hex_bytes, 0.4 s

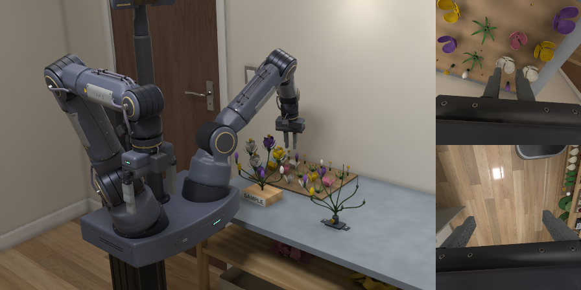R -170 557 1128, 0 100 0, 67 0 74, 110. L 265 845 2153, 5 99 12, -91 0 41, 23. Base. Camera 973, -1 36 93, 100 4 0

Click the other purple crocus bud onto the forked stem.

8048047FE8008008000004178B2A00800800800CB0800800800
